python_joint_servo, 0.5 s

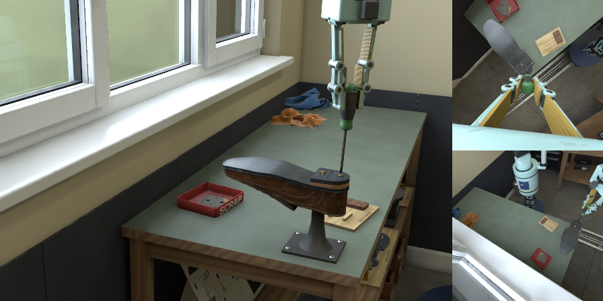R joints -47 36 91 1 53 -69, 589 603 1151, 0 1 -100, -90 -43 0, 31. Torso joints 213. Base. Camera 691 1876 1429, 12 -94 -31, -99 -13 2
arm.servo_j([-0.821, 0.632, 1.589, 0.010, 0.918, -1.204])
arm.gripper.move(0.031)
torso.move(0.213)
base.move(0.000, 0.000, 0.000)

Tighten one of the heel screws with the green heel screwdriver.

arm.servo_j([-0.821, 0.633, 1.589, 0.009, 0.924, -1.927])
arm.gripper.move(0.000)
